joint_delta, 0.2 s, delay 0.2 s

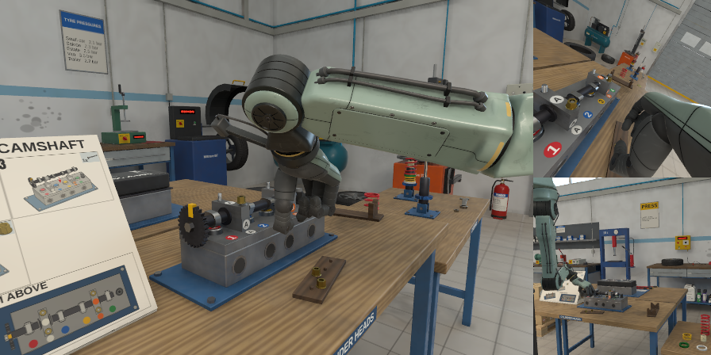R joints -45 -1 103 -45 -106 105, 453 151 957, 21 -2 -98, 37 -92 9, 11, tips 22 35 128, 24 78 130, 8 52 89, -13 48 79. Torso joints 827. Camera 11 483 1138, 84 -52 -17, -53 -85 -1

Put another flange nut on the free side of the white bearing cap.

R499452481536515443501t500499500i500500500m500500500r500500500
